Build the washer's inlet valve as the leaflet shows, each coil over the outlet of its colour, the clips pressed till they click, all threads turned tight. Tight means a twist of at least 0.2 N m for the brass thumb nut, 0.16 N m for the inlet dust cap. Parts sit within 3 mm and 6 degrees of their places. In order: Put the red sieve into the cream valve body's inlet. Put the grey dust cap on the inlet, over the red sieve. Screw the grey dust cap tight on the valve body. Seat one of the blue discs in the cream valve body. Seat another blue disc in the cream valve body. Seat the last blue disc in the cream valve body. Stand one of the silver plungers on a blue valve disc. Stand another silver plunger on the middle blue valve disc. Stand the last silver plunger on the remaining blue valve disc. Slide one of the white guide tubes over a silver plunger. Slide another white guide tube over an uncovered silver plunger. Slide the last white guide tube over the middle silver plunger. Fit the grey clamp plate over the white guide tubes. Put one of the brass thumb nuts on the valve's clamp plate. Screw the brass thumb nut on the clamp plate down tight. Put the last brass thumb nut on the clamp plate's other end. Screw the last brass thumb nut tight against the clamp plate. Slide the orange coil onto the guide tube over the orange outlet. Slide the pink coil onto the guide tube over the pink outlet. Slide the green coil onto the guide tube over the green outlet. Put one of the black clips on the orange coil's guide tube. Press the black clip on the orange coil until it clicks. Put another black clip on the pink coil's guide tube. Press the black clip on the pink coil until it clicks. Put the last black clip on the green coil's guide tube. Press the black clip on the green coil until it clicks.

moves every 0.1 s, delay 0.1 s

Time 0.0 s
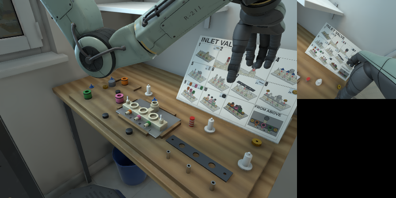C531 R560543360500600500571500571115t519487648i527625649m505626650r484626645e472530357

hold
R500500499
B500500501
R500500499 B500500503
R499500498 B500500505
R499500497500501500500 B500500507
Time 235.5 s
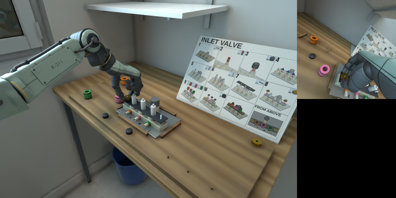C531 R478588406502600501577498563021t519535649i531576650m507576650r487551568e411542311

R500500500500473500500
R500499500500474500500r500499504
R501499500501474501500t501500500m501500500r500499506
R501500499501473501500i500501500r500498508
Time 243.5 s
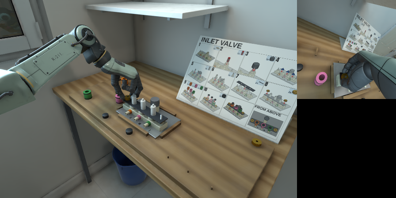C531 R478588407502600500594498534019t522537649i531574650m508576650r487551567e412541315

R500500499500471500500t499499500i500501500m500502500
R500500499501472500500t499498500i500502500m500503500
R500500500501473500500t499498500i500502500m500501500
R500500500501473500500t500499500
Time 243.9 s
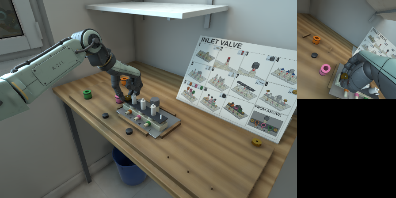C531 R478588406501600501570499571023t521535649i531577650m508578650r487551567e411542310

R501500500501473500500t499499500r500498505
R501500499500473500500m500501500r500497507
R500500500500473500500r500497508
R500500500500472501500r500499507
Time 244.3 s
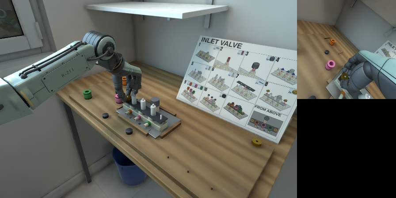C531 R478588406501600501540498592024t520534649i531578650m508578650r487549573e414541312

R501500500500471501500t499504500i500497500m500496500r500500506
R501500500500469501500t499505500i500496500m500495500
R500500500500470501500t499505500i500496500m500495500
R500499500500482500500t500499500i500495500m500498500
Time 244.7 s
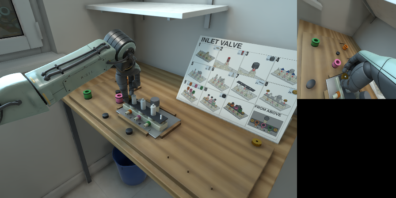C531 R478588406500600502495498600019t520537649i531575650m508575650r487548580e423540318

R500500500500494500500i500495500m500500499
Rt500507498i499499499m500497498r500500499
R499500499499503501500t501517495i498496498m500494497r500500497
R500500500500513501500t501520495i498495498m500492498r500500496
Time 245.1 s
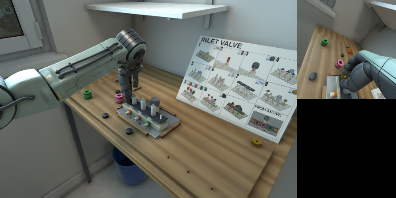C531 R478588406500600502486498599016t520538649i531573650m508574649r487548579e424539319

R500500500500523500500t501517495i499494498m500492497r500500496
R499499500500528499500t502518495i499493498m500491497r500500496
R500499501500530499500t504519494i499492497m500490496r500500497
R500499501500529500500t506520494m499489496r500501497
